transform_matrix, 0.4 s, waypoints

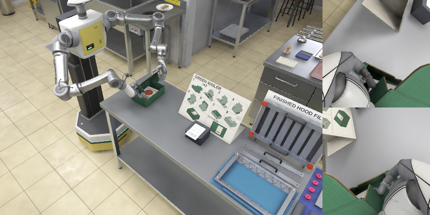R 657 -71 126, -10 91 -39, 71 -21 -67, 29, tips 15 19 122, 16 82 124, 7 47 80, -11 43 71. L 659 95 127, -13 -91 -39, -72 -19 67, 24, tips 15 -22 122, 17 -78 123, 6 -47 73, -11 -44 64. Base. Camera 1633 -1081 1245, -45 58 -68, 79 61 -1
right matrix: 0.697 0.711 -0.096 0.657 0.344 -0.215 0.914 -0.071 0.629 -0.670 -0.395 0.126; gripper: 0.029; thumb: 0.015 0.019 0.122; index: 0.016 0.082 0.124; middle: 0.007 0.047 0.080; ring: -0.011 0.043 0.071
left matrix: 0.686 -0.716 -0.131 0.659 -0.370 -0.188 -0.910 0.095 0.627 0.673 -0.394 0.127; gripper: 0.024; thumb: 0.015 -0.022 0.122; index: 0.017 -0.078 0.123; middle: 0.006 -0.047 0.073; ring: -0.011 -0.044 0.064
base: 0.000 0.000 0.000

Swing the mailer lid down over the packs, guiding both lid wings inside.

right matrix: 0.614 0.788 -0.044 0.681 0.372 -0.240 0.897 -0.072 0.697 -0.567 -0.440 0.108; gripper: 0.028; thumb: 0.015 0.021 0.122; index: 0.017 0.082 0.124; middle: 0.007 0.047 0.081; ring: -0.011 0.044 0.072
left matrix: 0.599 -0.797 -0.073 0.683 -0.392 -0.212 -0.895 0.095 0.698 0.565 -0.439 0.108; thumb: 0.015 -0.023 0.122; index: 0.017 -0.079 0.123; middle: 0.006 -0.047 0.077; ring: -0.011 -0.044 0.068
